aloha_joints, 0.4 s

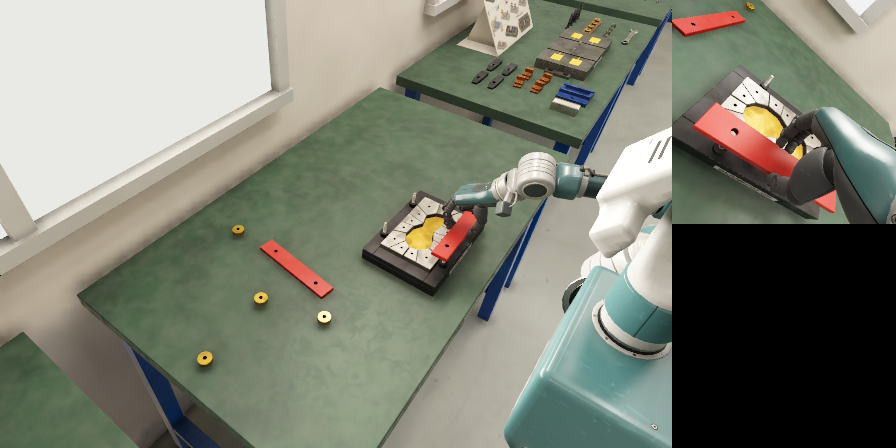R joints 111 112 -117 132 64 -54 25, 373 -370 943, 2 0 -100, 100 4 2, 32, tips 15 25 124, 23 72 125, 7 72 125, -10 42 56, -22 42 51. Torso joints 692. Base. Camera 131 436 1696, 43 -58 -69, -79 -62 2
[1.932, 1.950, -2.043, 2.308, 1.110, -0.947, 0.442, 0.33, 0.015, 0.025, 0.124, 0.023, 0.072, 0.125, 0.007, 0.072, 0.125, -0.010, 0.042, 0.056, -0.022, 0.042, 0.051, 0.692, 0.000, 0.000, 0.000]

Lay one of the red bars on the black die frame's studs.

[1.918, 1.935, -2.052, 2.349, 1.007, -0.979, 0.501, 0.18, 0.018, 0.056, 0.113, 0.022, 0.058, 0.121, 0.005, 0.055, 0.119, -0.011, 0.042, 0.056, -0.022, 0.042, 0.051, 0.692, 0.000, 0.000, 0.000]
